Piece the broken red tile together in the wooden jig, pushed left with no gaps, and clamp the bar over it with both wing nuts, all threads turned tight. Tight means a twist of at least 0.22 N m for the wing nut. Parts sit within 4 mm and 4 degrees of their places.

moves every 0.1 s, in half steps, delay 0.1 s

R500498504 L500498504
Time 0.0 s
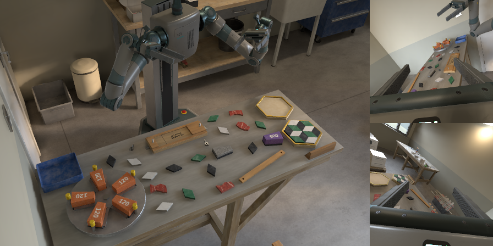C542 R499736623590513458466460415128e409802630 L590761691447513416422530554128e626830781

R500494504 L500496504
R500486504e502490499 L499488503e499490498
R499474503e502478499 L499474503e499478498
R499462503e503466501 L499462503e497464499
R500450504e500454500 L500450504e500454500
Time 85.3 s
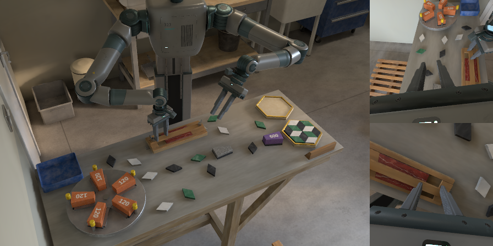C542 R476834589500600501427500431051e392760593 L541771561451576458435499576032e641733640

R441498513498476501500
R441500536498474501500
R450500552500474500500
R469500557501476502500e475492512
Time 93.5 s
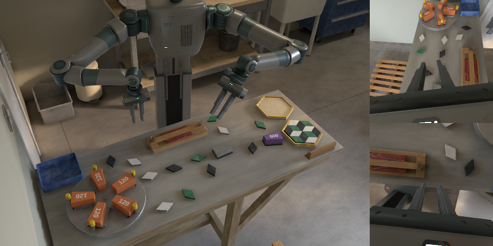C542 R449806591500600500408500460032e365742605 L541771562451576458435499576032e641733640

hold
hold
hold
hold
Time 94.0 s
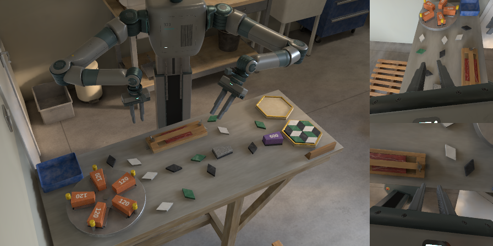C542 R449806591500600500408500460032e365742605 L541771561451576458435499576032e641733640

hold
hold
hold
hold
hold
hold
hold
hold
hold
hold
hold
hold
hold
hold
hold
hold
hold
hold
hold
hold
hold
hold
hold
hold
hold
hold
hold
R501498502
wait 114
done
